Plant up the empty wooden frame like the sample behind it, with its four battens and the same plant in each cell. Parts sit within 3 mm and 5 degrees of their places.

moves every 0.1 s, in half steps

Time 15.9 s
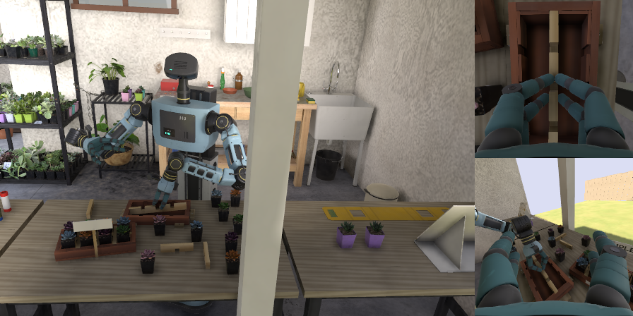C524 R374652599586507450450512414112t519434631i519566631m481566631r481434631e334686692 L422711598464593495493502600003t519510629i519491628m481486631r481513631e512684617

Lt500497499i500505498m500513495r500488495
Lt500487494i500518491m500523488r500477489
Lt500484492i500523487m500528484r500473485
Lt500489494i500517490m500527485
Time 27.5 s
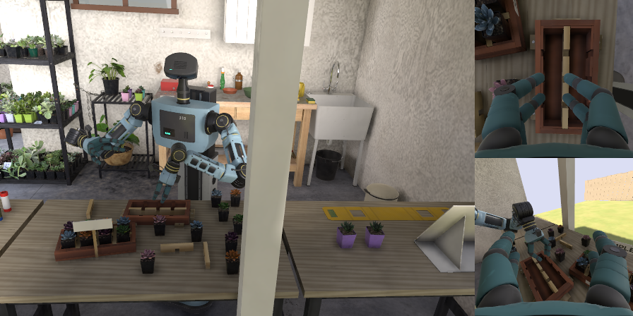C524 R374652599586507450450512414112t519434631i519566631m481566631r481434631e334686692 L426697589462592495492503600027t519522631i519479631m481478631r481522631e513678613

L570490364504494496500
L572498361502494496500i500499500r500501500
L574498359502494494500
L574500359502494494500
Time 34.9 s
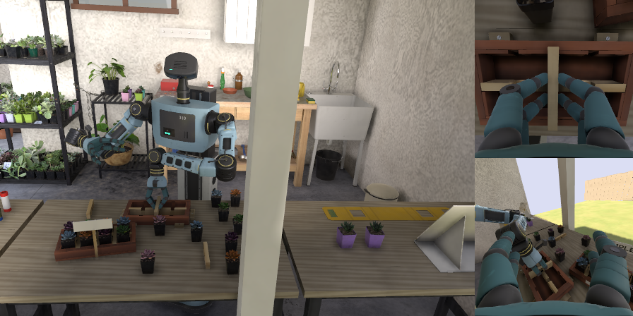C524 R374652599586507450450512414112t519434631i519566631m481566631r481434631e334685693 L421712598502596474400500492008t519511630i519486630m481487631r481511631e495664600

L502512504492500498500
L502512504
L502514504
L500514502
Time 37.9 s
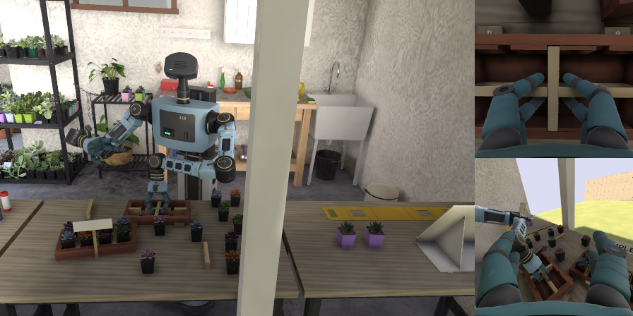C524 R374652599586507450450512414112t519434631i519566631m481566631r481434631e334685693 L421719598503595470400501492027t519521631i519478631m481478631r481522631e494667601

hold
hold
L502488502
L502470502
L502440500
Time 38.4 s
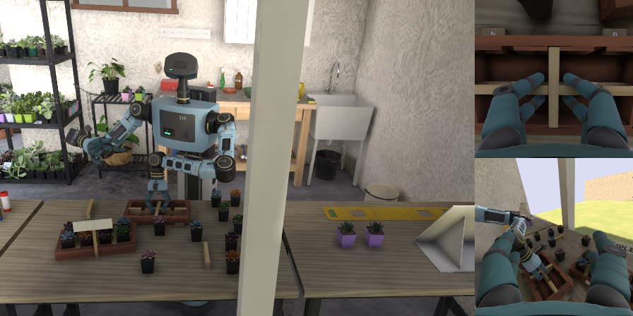C524 R374652599586507450450512414112t519434631i519566631m481566631r481434631e334685693 L421716598503595470400501492027t519521631i519478631m481478631r481522631e494666601

L502410500e495442476
L515394483e510412469
L538394458e538406474
L564420428500498500500e570432490
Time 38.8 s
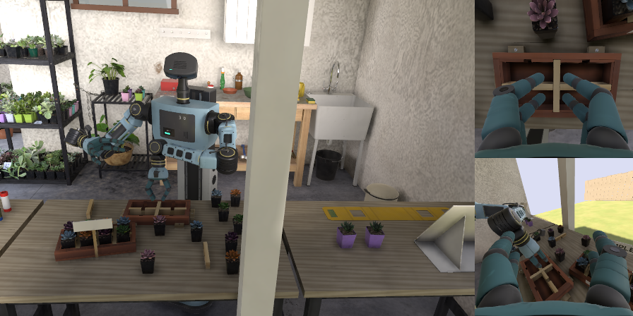C524 R373652599586507450450512414112t519434631i519566631m481566631r481434631e334685693 L424699594503595470400501493027t519521631i519478631m481478631r481522631e496654597

L586454405500496500500t500501500
L598482390500494500500
L603496384498494500500
L601498384498494500500
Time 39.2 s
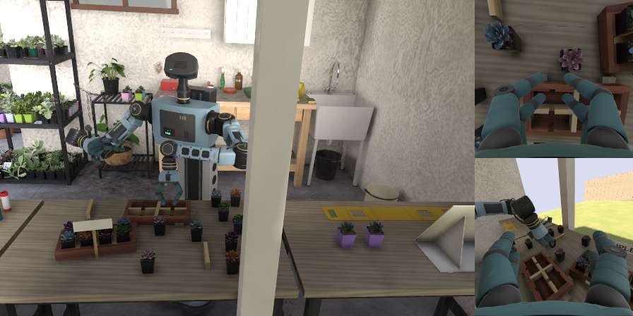C524 R374652599586507450450512414112t519434631i519566631m481566631r481434631e334685693 L440696576503595470401500490028t519522631i519478631m481478631r481522631e512649599

L601498384498494500500m500499500
L601498386498494500500
L601500384496494500500
L601500384
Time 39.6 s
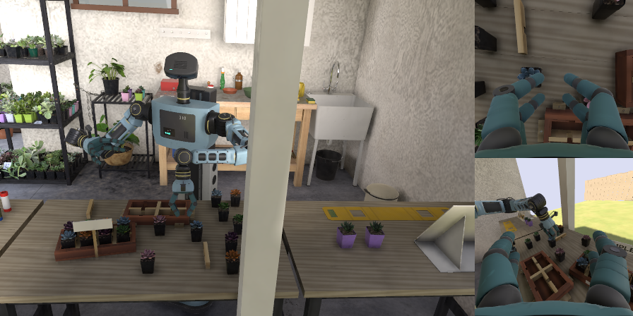C524 R374652599586507450450512414112t519434631i519566631m481566631r481434631e334685693 L455696558504595470401500487028t519522631i519478631m481478631r481522631e524646603

L601500384496496500500t500501500i500499500r500501500
L601502386496496500500
L599506386496494500500
L584530403
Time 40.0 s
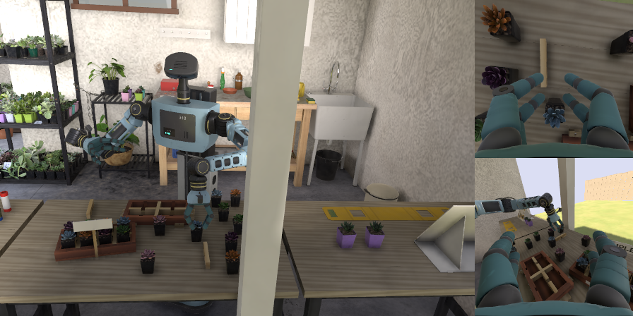C524 R374652599586507450450512414112t519434631i519566631m481566631r481434631e334685693 L474696535504595469401499484029t519523631i519477631m481477631r481523631e527646606

L562562430
L536578462
L515570483
L504546496
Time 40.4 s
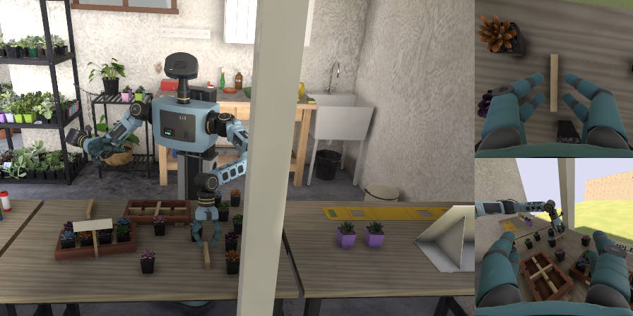C524 R374652598586507450450512414112t519434631i519566631m481566631r481434631e334685693 L481708528505595469401499483030t519523631i519477631m481477631r481523631e526649605

L498524502
hold
hold
hold
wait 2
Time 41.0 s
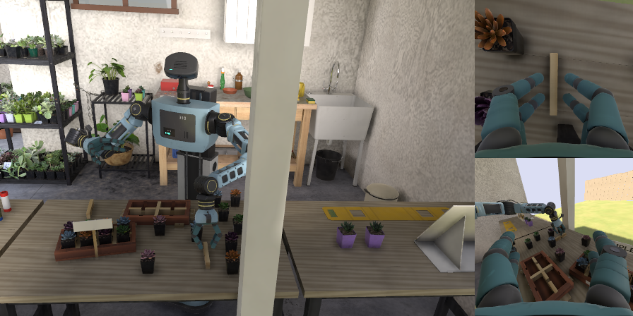C524 R374652599586507450450512414112t519434631i519566631m481566631r481434631e334685693 L480710528505595468401499483030t519523631i519477631m481477631r481523631e526650605

L500512502
L502526504m500501500r500499500
L502538504t500496499i500506499m500507498r500493498
L502540504t500496500i500503500m500503500r500497500
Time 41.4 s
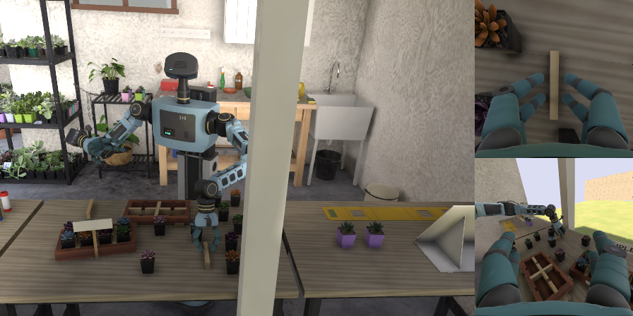C524 R374652599586507450450512414112t519434631i519566631m481566631r481434631e334685693 L480715528505595468401499483026t519521630i519479630m481480630r481520631e525651605

L500538502t500495499i500508498m500508498r500492498
L500532502t500499501i500500501m500499501r500500501
L500520502t500495499i500508498m500508498r500491498
Lt500501501i500498501m500497501r500503501
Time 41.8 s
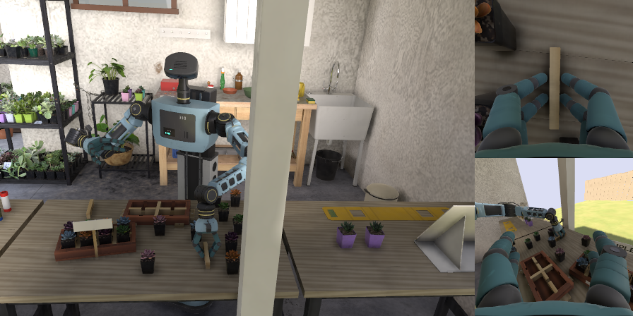C524 R374652599586507450450512414112t519434631i519566631m481566631r481434631e334685693 L481720528505595468401499483017t519517630i519484630m481485630r481515630e524653605

hold
Lt500497501i500502501m500497501r500503501
Li500503501
Lt500495500m500499500
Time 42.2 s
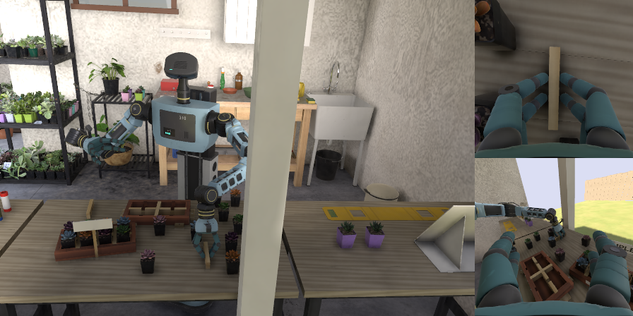C524 R374652599586507450450512414112t519434631i519566631m481566631r481434631e334685693 L481720528505595468401499483015t519516631i519484631m481482631r481518631e524653605

Lt500494500i500504500
Lt500499500i500501500
Lt500493497i500511496m500511497r500489497
Lt500487493i500522489m500522491r500479491
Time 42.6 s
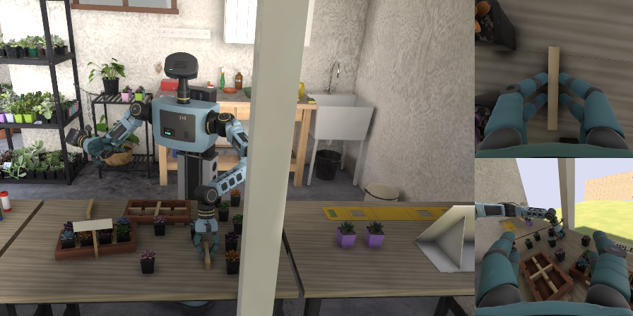C524 R374652599586507450450512414112t519434631i519566631m481566631r481434631e334685693 L481720528505595468401499483010t519513631i519486631m481485630r481514630e524653605

Lt500482490i500529484m500528486r500473486
Lm500523488r500477488
hold
hold
L500480502
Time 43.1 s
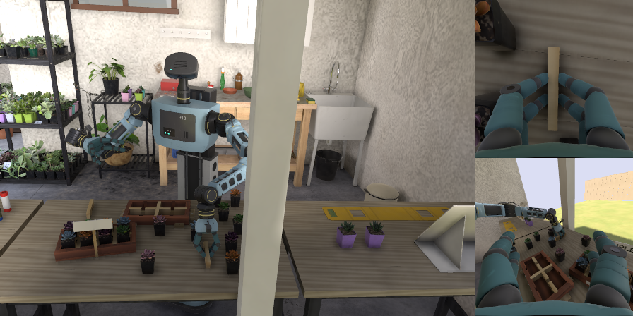C524 R374652599586507450450512414112t519434631i519566631m481566631r481434631e334685693 L481720528505595468401499483009t519512630i519487631m481487629r481512629e524653605

L500456502
L500418502
L498390506
L484378531
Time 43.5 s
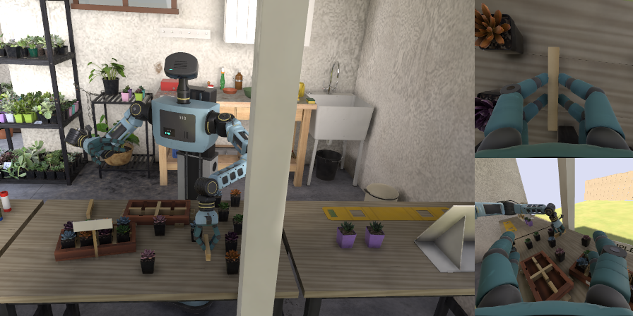C524 R374652598586507450450512414112t519434631i519566631m481566631r481434631e334685693 L480709528505595468401499483009t519512630i519487631m481487629r481512629e526650606

L463386558502502500500
L442422596e518472507
L427458619504504498500
L418486635506504498500
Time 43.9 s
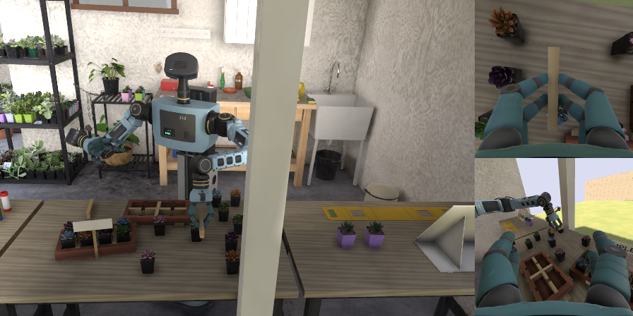C524 R374652599586507450450512414112t519434631i519566631m481566631r481434631e334685693 L472694541504595468401499484009t519512630i519487631m481487629r481512629e530645607

L414498641508506500500
L412500644508506500500
L414502643508506500500
L414500643508506500500
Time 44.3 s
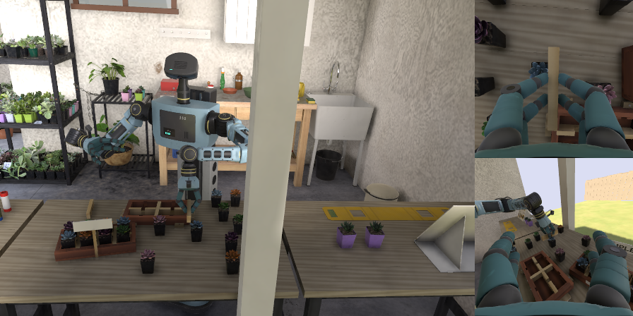C524 R374652599586507450450512414112t519434631i519566631m481566631r481434631e334685693 L458694565504595471401500488008t519512630i519487631m481487629r481512629e528646606

L414502643508506500500
L412502644
L416512637506504500500
L431540614506504500500e424524475
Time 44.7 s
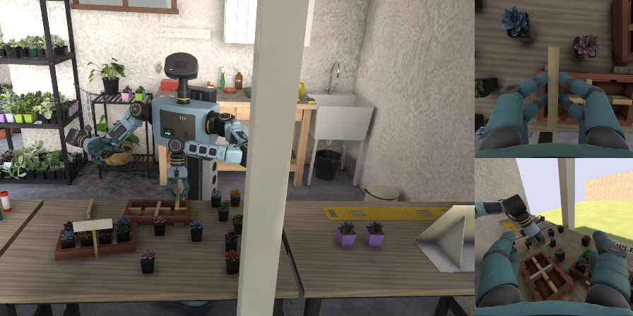C524 R374652599586507450450512414112t519434631i519566631m481566631r481434631e334685693 L443694588504596473400501490008t519512630i519487631m481487629r481512629e517649601

L449568585t500484493i500528484e441536488
L471576550e466536498
L489566525e486532505
L499540510e498516504
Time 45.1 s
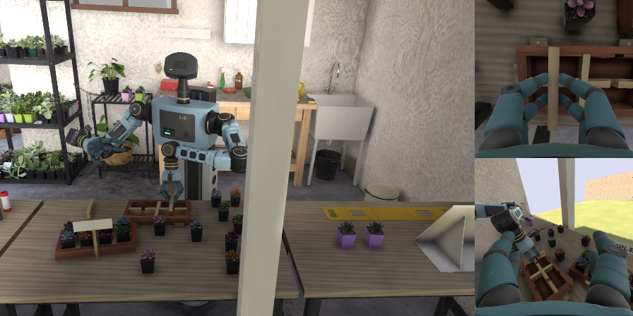C524 R373652599586507450450512414112t519434631i519566631m481566631r481434631e334685693 L437704599504597475400502492009t519512630i519487630m481487629r481512629e510654599

L502518504
hold
hold
hold
L500502502
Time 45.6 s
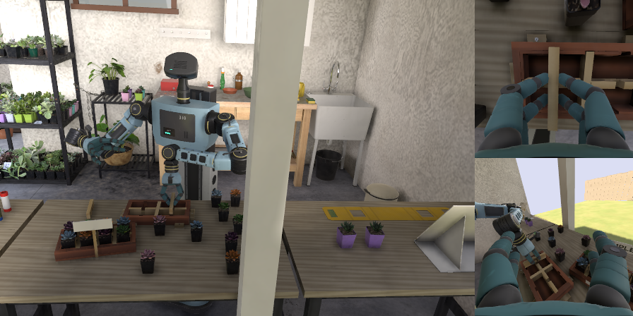C524 R374652599586507450450512414112t519434631i519566631m481566631r481434631e334685693 L437708599504597475400502492009t519512630i519487630m481487629r481512629e510655600

L500506500
L500510500
L502510500500500502500
L502510502
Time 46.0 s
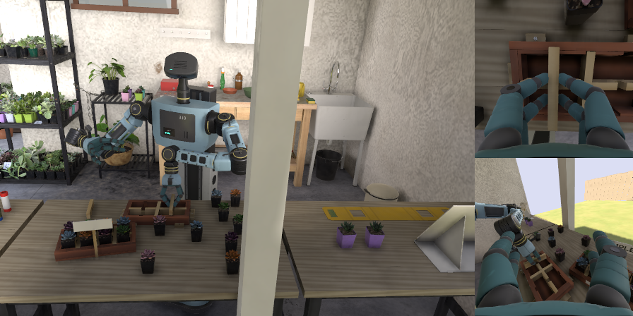C524 R374652599586507450450512414112t519434631i519566631m481566631r481434631e334685693 L436710599503597475400501492009t519512630i519487630m481487629r481512629e510656600

L502510500
L502508500500500500500
L502506498
L502506500498500500500
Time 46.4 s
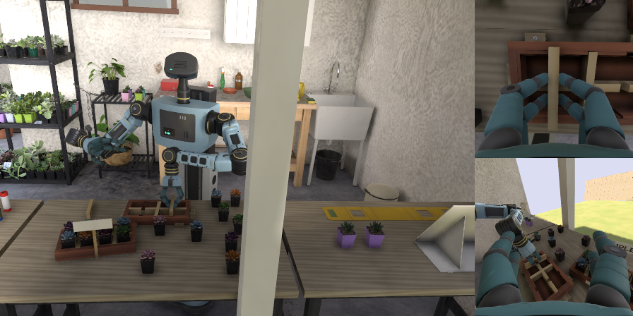C524 R374652599586507450450512414112t519434631i519566631m481566631r481434631e334685693 L437711599503597475400501492009t519512630i519487630m481487629r481512629e510656600

L500506502496500500500
L500508504492500500500
L500510504492500498500
L500512504492500498500
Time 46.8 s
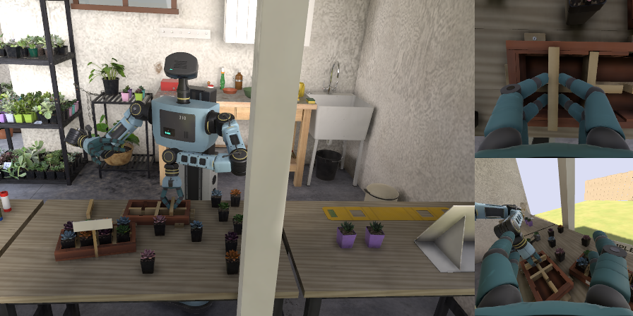C524 R374652599586507450450512414112t519434631i519566631m481566631r481434631e334685693 L437713599503596472400501491009t519512630i519487630m481487629r481512629e510657600

L500514504494500498500
L500514504496500500500
L502512502
L502512502
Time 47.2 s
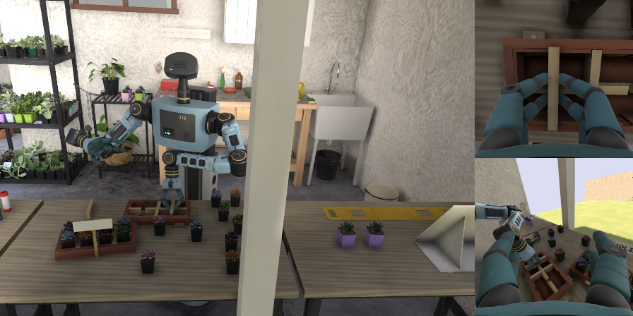C524 R374652599586507450450512414112t519434631i519566631m481566631r481434631e334685693 L437715599504595470400501492009t519512630i519487630m481487629r481512629e509658601

L502514500
L500514502
L500512502
L500510502
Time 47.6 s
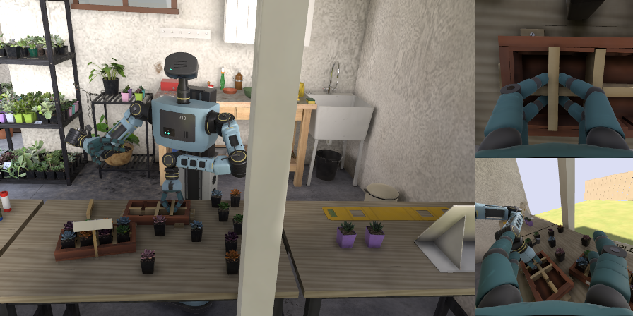C524 R374652599586507450450512414112t519434631i519566631m481566631r481434631e334685693 L437718599504595470400501491009t519512630i519487630m481487629r481512629e509659601

L502510502
hold
hold
hold
Lt500492497i500515493m500512495r500489495
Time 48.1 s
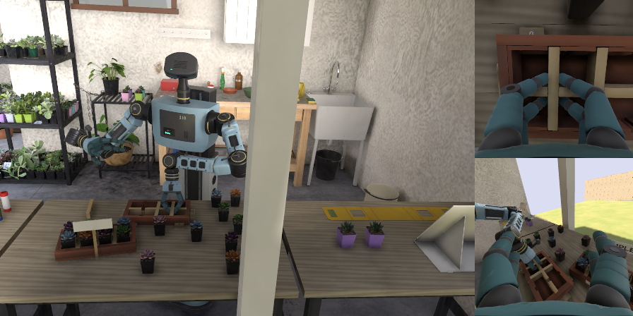C524 R374652599586507450450512414112t519434631i519566631m481566631r481434631e334685693 L437718599504595469400501492008t519512630i519487630m481487629r481512629e509659601

Lt500499500i500499500m500499500r500500501
Lt500502500i500498500m500498500r500502500
Lt500504500i500496500m500496500r500504500
Lt500507500i500494500m500494500r500506500
